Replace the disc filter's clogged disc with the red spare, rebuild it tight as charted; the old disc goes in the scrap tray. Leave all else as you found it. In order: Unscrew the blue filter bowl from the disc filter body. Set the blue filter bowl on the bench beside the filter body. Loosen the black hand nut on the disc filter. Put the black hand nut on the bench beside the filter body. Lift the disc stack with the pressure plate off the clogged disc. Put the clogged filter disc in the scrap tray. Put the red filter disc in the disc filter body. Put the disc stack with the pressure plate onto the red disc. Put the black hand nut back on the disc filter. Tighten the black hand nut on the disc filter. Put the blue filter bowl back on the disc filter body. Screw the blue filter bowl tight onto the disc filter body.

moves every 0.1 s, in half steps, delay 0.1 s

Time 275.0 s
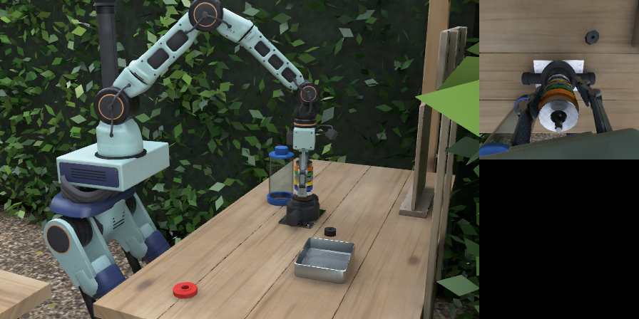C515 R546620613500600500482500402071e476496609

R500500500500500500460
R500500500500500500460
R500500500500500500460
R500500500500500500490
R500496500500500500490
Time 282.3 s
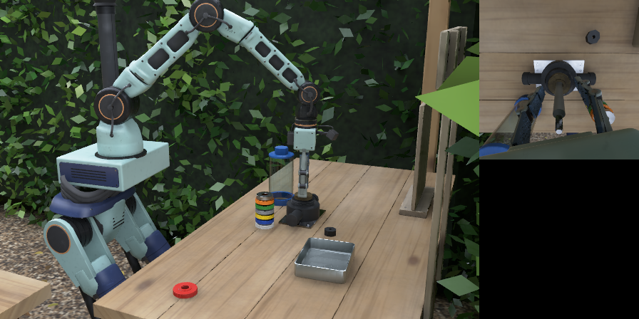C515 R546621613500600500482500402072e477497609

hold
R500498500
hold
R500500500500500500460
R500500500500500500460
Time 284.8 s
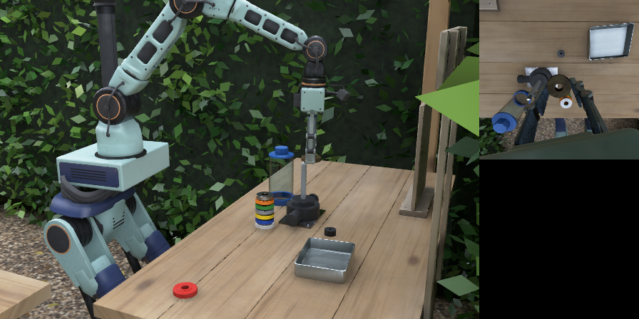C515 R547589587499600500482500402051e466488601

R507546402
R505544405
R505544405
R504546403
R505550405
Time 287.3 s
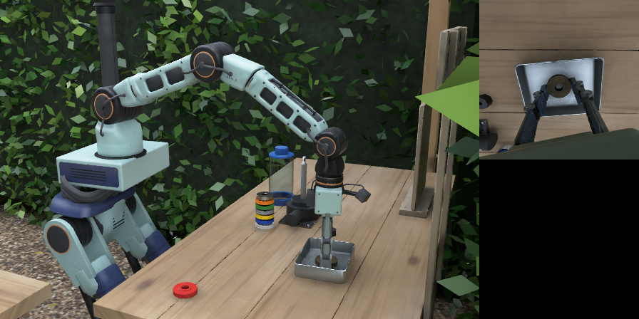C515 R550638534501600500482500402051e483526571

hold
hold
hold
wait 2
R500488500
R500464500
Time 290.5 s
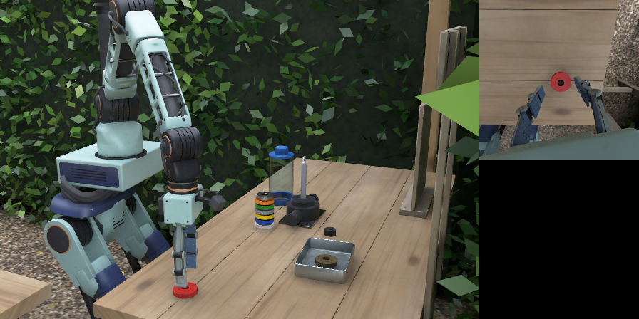C515 R468631503500600500482500402072e438496554

R495544497
R498540499
R499524502
hold
hold
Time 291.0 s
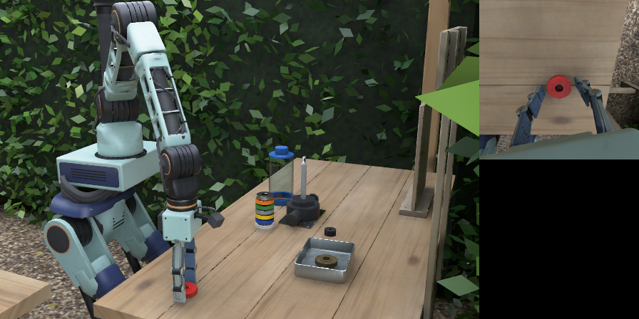C515 R467639503500600500481500402072e439501550

R500500500500500500460
R500500500500500500460
R500500500500500500460
R500500500500500500460
R500500500500500500460
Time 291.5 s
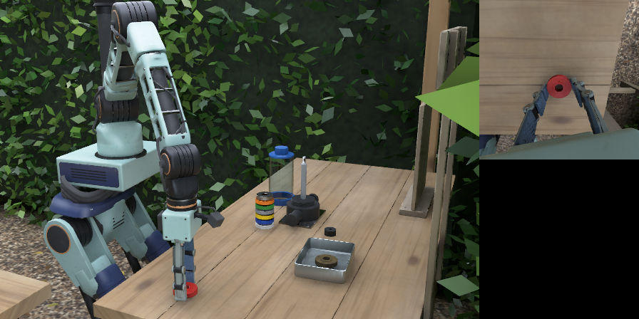C515 R467639503500600500481500402053e439501550

R500500500500500500490
R500500500500500500490
R500500500500500500490
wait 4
R502480501
R505458507
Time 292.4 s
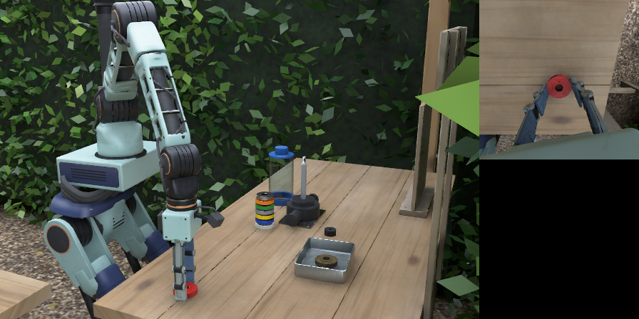C515 R467639503500600500481500402052e439501550

R521442529
R540440553
R553444571
R556454578
R557460580
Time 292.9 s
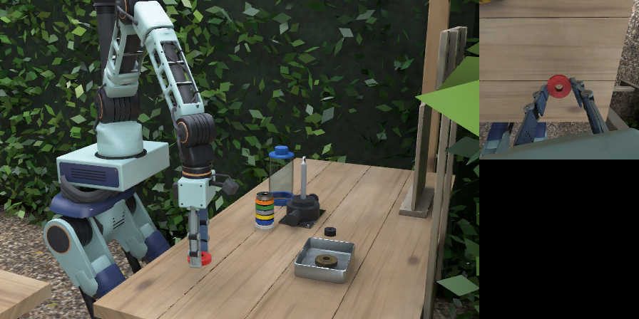C515 R476624515500600499481499402052e440491562

R559462581
R559462584
R559464581
R559462581
R558464583
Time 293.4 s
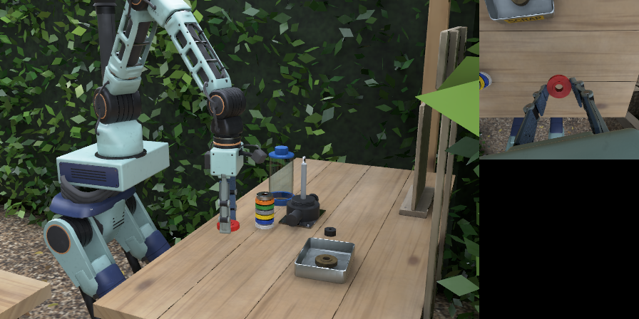C515 R492614537500600500481500402052e444483577

R559464581
R559464581
R560464582
R559464581
R559464581
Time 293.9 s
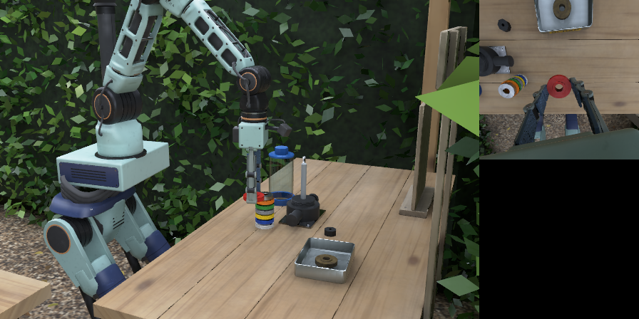C515 R508604560500600500481500402052e447479589

R560464582500500500500
R559464581
R559464584
R559464584
R559466581
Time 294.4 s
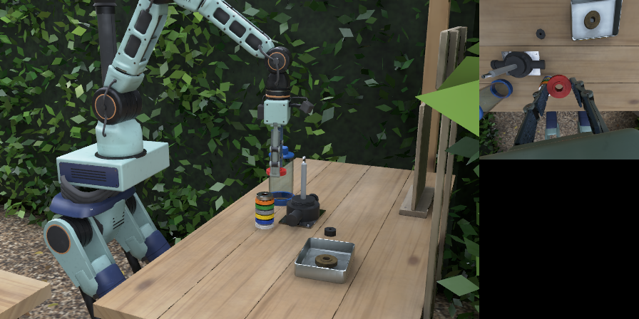C515 R524594583500600500481500402052e451479598

R560466582
R560468582
R560474582
R557482580
R542500561
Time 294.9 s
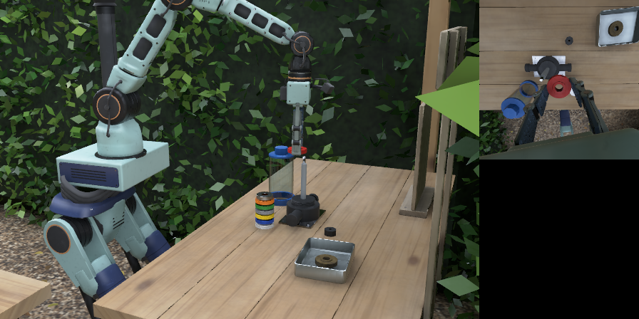C515 R541585605500600500481500402052e459482604

R527514539
R514512516
R504504505
hold
hold
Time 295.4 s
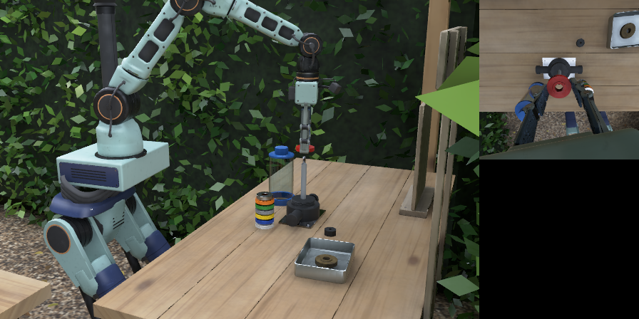C515 R546587613500600500481500402052e465486607

R500514500
R500528500
R498538499
R498538499
R500538500
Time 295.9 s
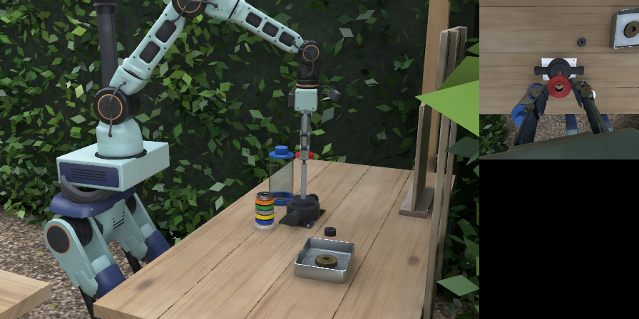C515 R546593613500600500481500402052e466487607

R500540500
R498550499
R500562500
R500574500
R500574500
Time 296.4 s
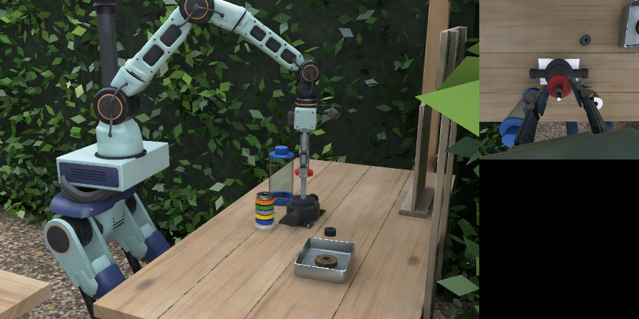C515 R546607613500600500481500402052e471491607

R500568500e529530493
R499562502e526528494
R499548502e520520497
R500530500e512512499
Re504506500
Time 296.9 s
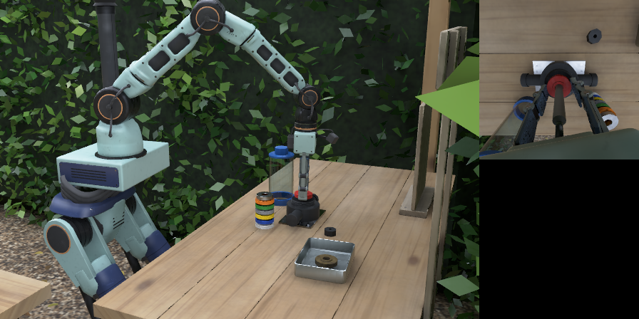C515 R546623613500600500481500402052e478498606

R498504499
hold
hold
R500504500499500502520
hold
hold
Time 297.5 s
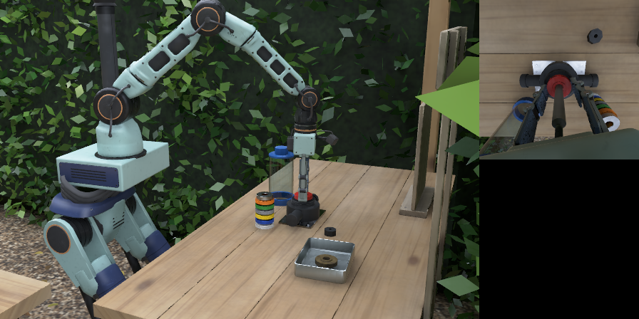C515 R546624613500600500481500402052e478499606

hold
hold
hold
hold
R500500500
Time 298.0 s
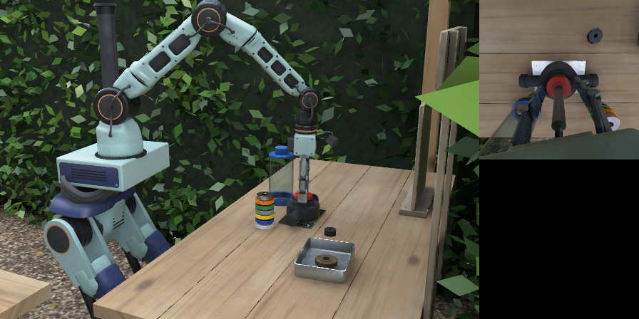C515 R546624613500600500481500402072e479499606

R500488500
R500466500
R500440500
R498418499
R496406498
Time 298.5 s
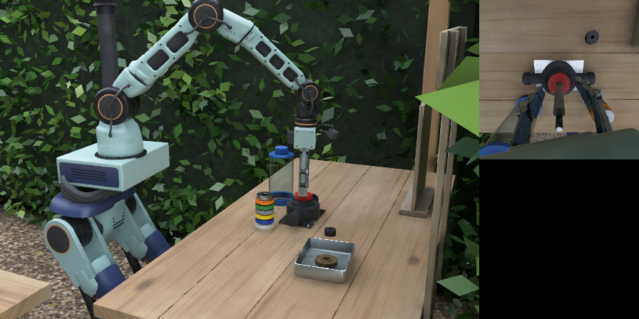C515 R546617613500600500481500402072e476496606

R496400495
R490402493
R482404491
R472418485
R459446478
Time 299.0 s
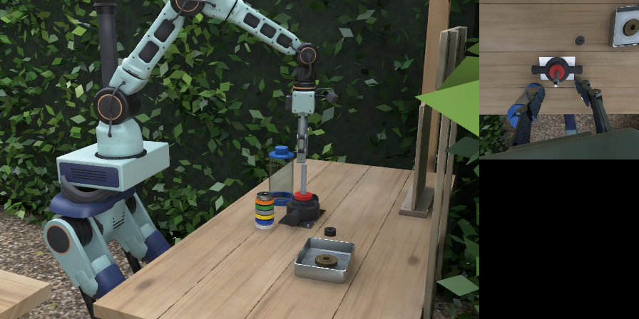C515 R543591611500600500481500402072e464485607

R448484470
R438524467
R437556464
R439570465
R442574469
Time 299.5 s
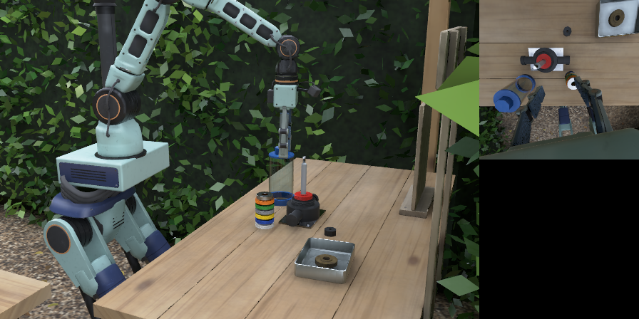C515 R529590603500600500481500402072e452478605

R445576471
R459568478500500500500
R474558486
R488536493
R495516497
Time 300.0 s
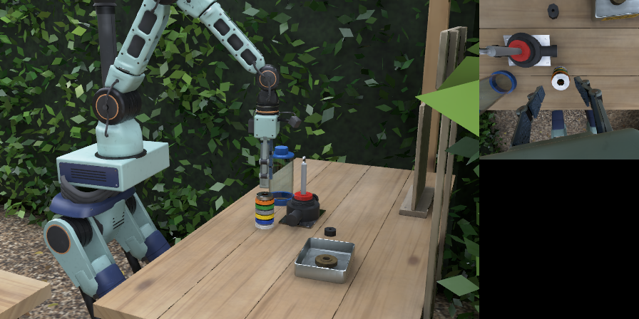C515 R517609597500600500481500402072e453479602

hold
hold
hold
R503518499
R501538498
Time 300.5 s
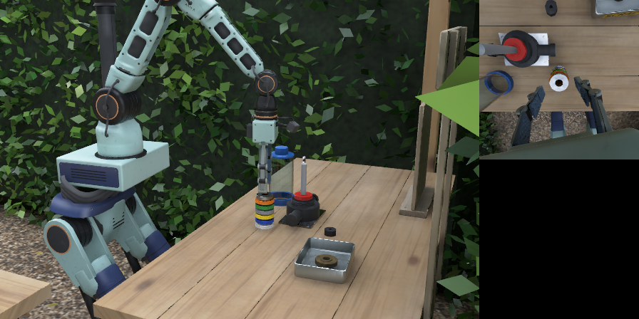C515 R516611596500600500481500402072e454480602

R500552500
R500554500
R500556500
R498558499
R500558500
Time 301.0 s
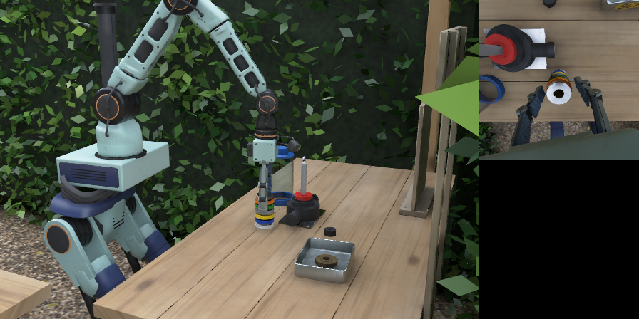C515 R516626596500600500482500402072e463485600

R500556500
R498550499
R498542499
R500524500
hold
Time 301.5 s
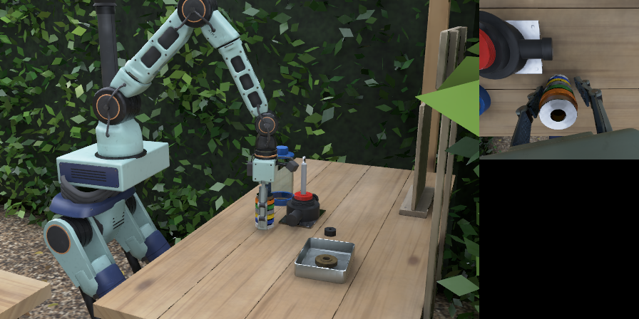C515 R516639596500600500481500402072e472493598

hold
R500498500500500500460
R500500500500500500460
R500500500500500500460
R500500500500500500460
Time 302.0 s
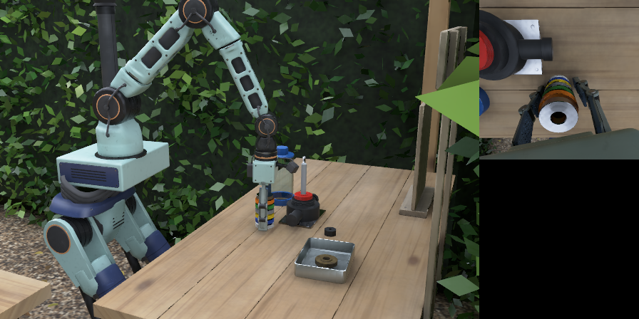C515 R516639596500600500482500402060e472494598

R500500500500500500460
R500500500500500500490
R500500500500500500490
R500500500500500500490
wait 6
R500476500
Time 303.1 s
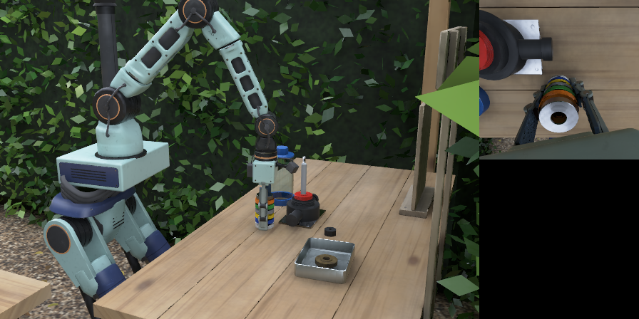C515 R516639596500600500482500402051e472494598

R502448501
R504422502
R505404503
R509396505
R512398507
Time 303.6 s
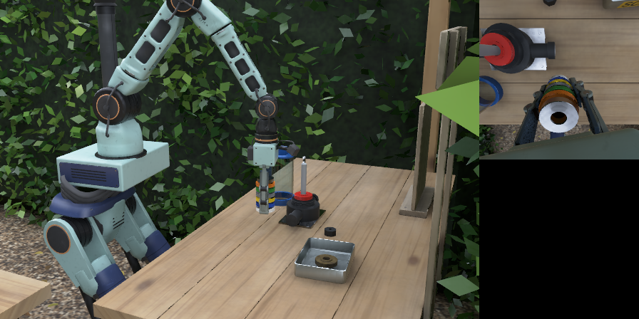C515 R517624596500600500482500402051e463485600

R521402511
R528404515
R541410522
R551418527
R564432537
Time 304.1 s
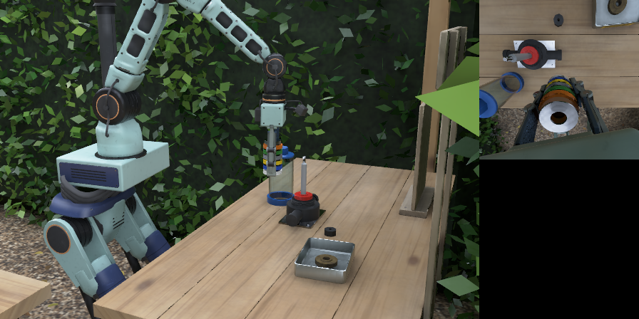C515 R523598600500600500482500402051e451478604

R573448541
R578464542
R572478539
R553500528
R530514516
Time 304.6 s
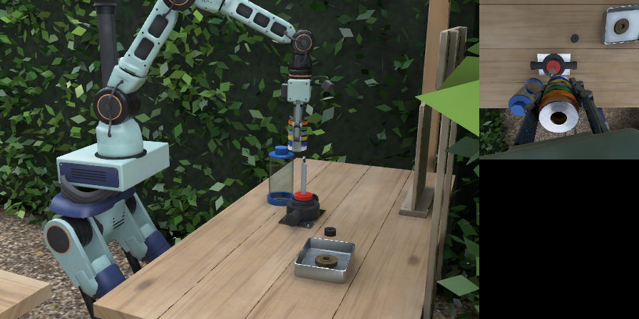C515 R542585610499600500482500402051e461483607

R512512507
hold
hold
hold
hold
R498514499e504504493
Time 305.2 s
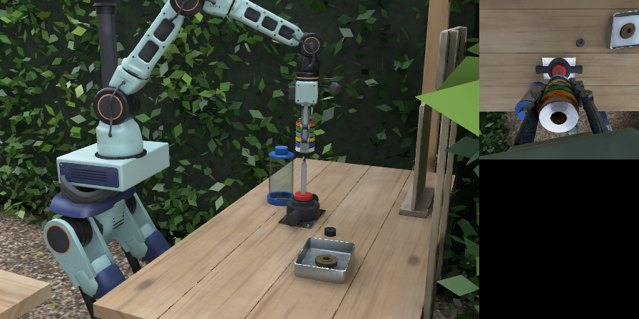C515 R546587613500600500481500402051e465486608

R498530499e509508491
R500538500
R500538500
R498540499
R500542500
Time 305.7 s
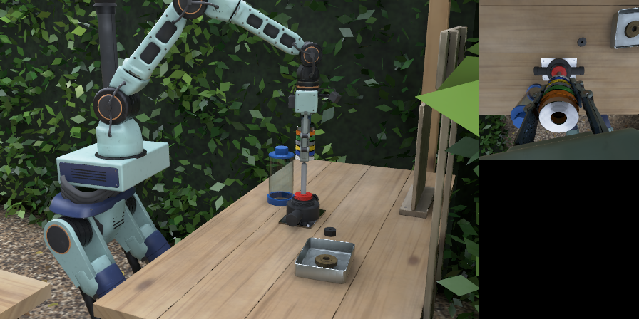C515 R546594612500600500481500402051e467488606

R499544502
R500550500
R500552500
R498552499
R498552499
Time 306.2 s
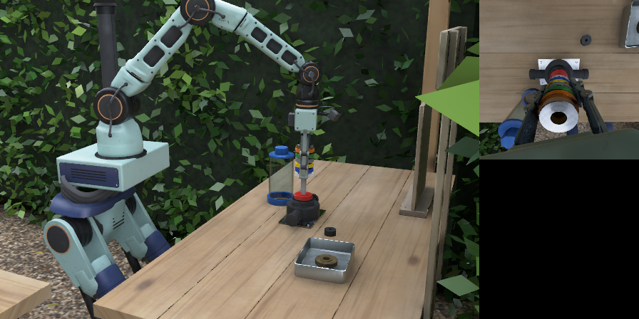C515 R546608613500600500481500402051e472492606

R498550499
R500540500498500499500
R500528500
R500512500
hold
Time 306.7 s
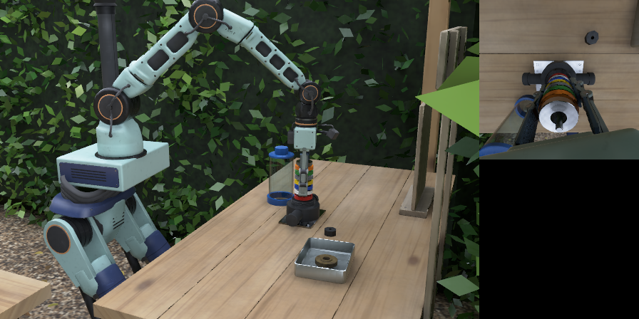C515 R546620613500600500482500402051e477497606

hold
R500506500500500500521
hold
hold
hold
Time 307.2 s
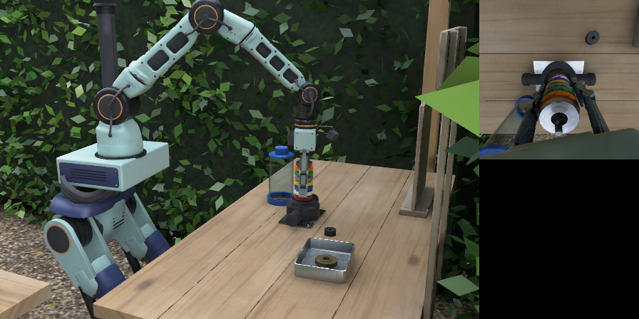C515 R546620612500600500482500402061e477497606

hold
hold
R500486500
R500462500
R500440500
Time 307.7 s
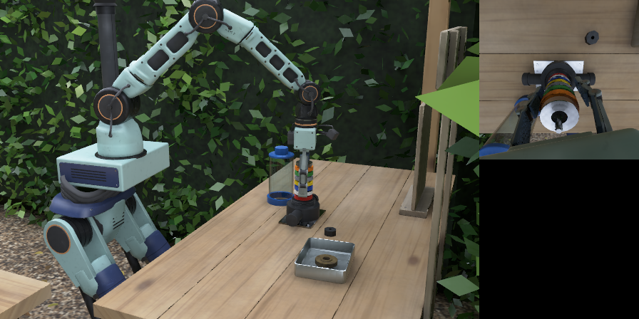C515 R546618612500600500482500402072e477497606

R500428500
R500422500
R500420500
R501420498500498500500
R501422498500494500500
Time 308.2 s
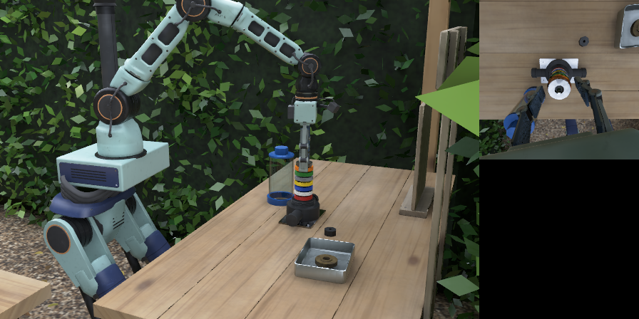C515 R546598612501600500482500402072e469489607

R508432484499482502500
R523448458501464503500
R535468430502448501480
R543486412502440501500
R542512413500438500500
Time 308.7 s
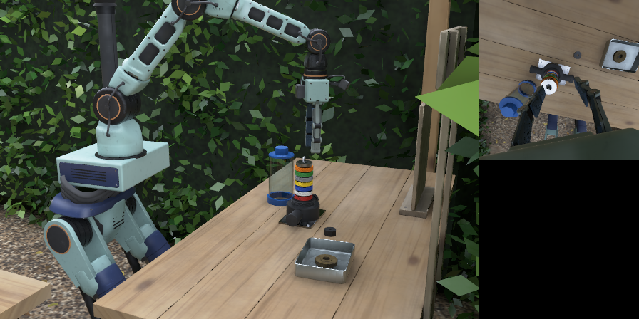C515 R551584601500600500513500401064e467488602

R539542419500436500500
R531568433500434500500
R524588451501434498500
R515600467501434498500
R509602480499436497500
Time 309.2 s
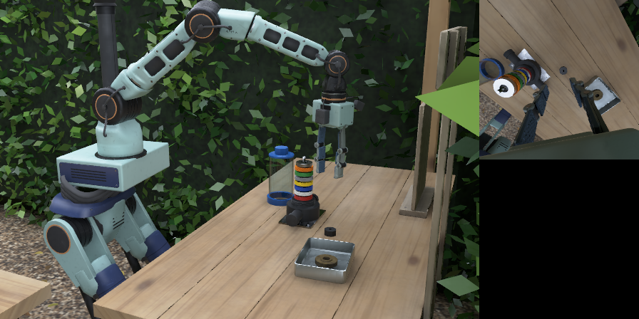C515 R560600583499600501567501426052e477501590

R505602487499436497500
R504604493500436500500
R503592495500446500500
R501570498501458498500
R498544499499472497500
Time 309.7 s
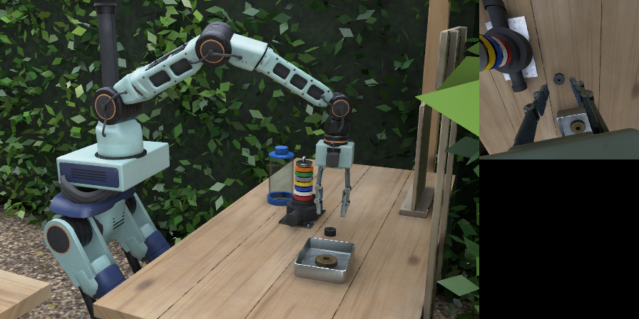C515 R561626580499600500596501473052e484515583

hold
R499502502500498500500
R500498500
hold
R500510500
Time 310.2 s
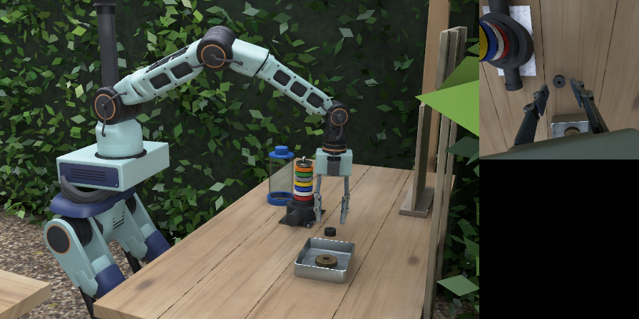C515 R561630580500600500598500481052e485518581

R500526500
R500538500
R500538500
R500528500
R500514500
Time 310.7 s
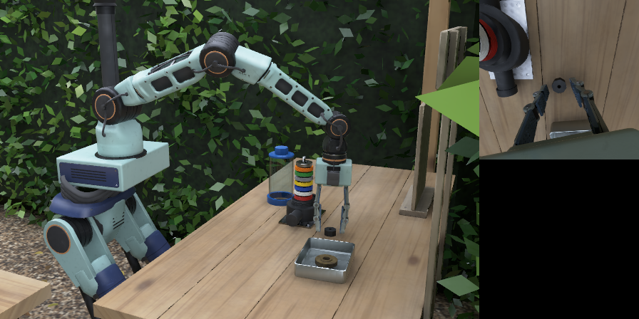C515 R561637580500600500598500481052e486522581

R500504500
hold
R500500500500500500460
R500500500500500500460
R500500500500500500460
R500500500500500500460
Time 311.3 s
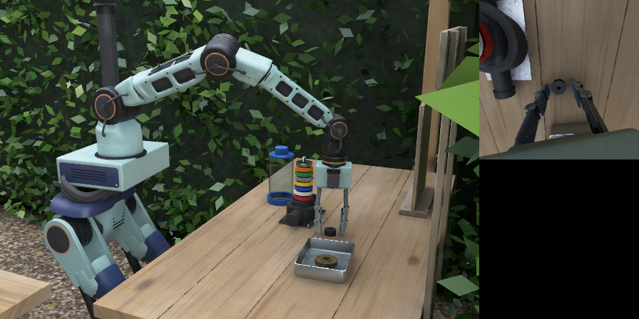C515 R561639580500600500598500481044e487523581

R500500500500500500468
hold
hold
hold
R500474500500492500500e490488493
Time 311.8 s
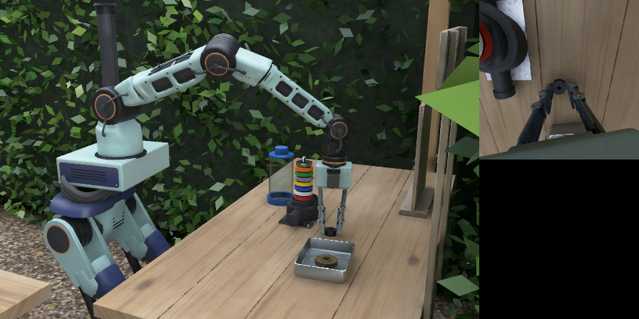C515 R561639580500600500598500481030e487523581

R500446500500480500500
R499418502500456500500
R497404505500436500500
R497396510502426501500
R494396515502422501500
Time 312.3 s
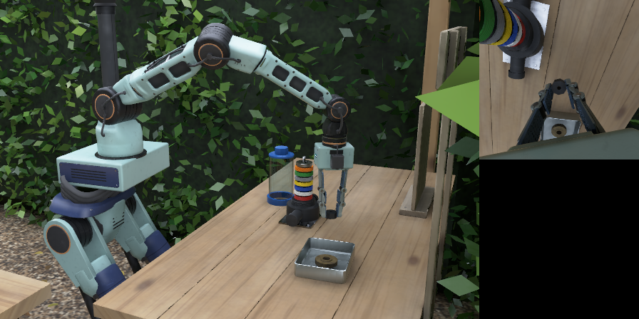C515 R561623581501600499599500511030e482515579

R490402522502422501500
R486402531502422501500
R479408543502422501500
R473418556500424500500
R468434569500424500500
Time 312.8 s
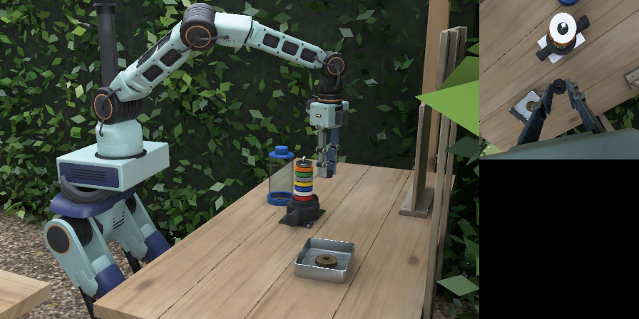C515 R557596588501600500566500575030e473503579

R463450578501424503500
R461468581501426503500
R464484580502432501500
R473508556502446501500
R487526529502462501500e507510488
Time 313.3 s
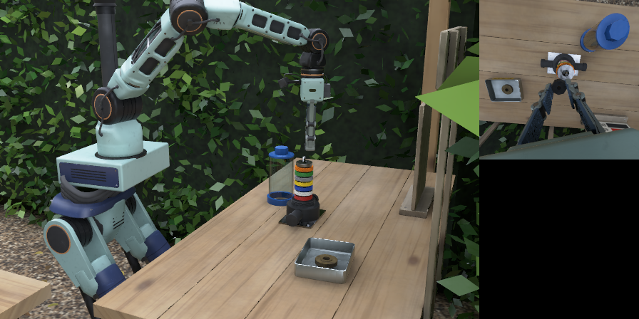C515 R548584609500600499504501600030e467495583

R495522509502482501500
R499510502502494501500
hold
R500500500500500500500
R500502500
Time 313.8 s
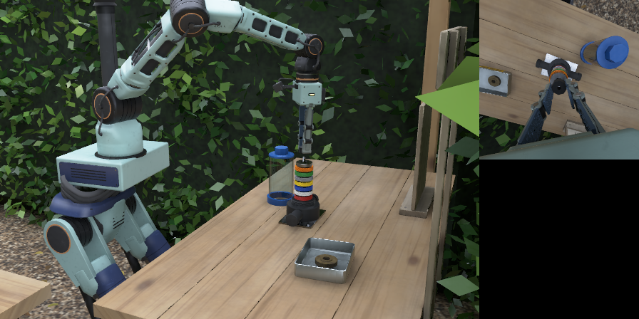C515 R546588613500600500485500599030e468496581

R500508500
R500516500
R502518501
R502518501
hold
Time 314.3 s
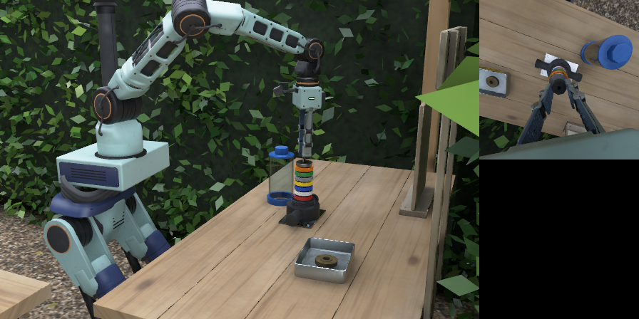C515 R546591613500600500485500599030e468497581

hold
hold
hold
hold
R500508500
R500516500500508500500
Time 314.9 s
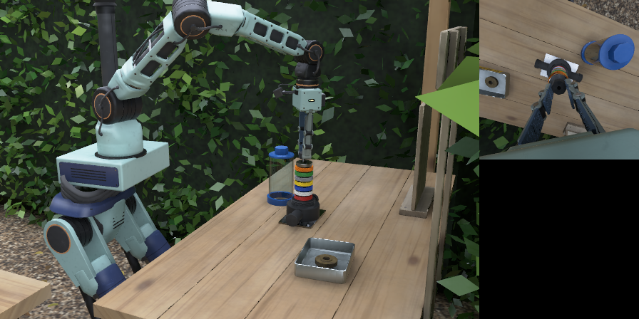C515 R546592613500600500485500599030e469497581

R501516498500548500500
R503506499498592499500
R503506499498612499500
R503506499498616499500
R501506498498618499500
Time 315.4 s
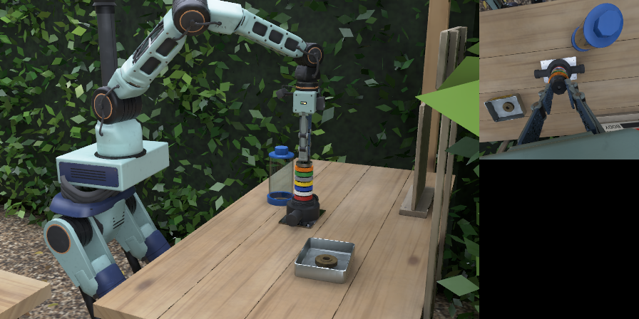C515 R546593613500600500540500592030e469495585

R501506498498616499500
R501506498497614501500
R501506498497616501500
R501506498497618501500
R501506498496616503500
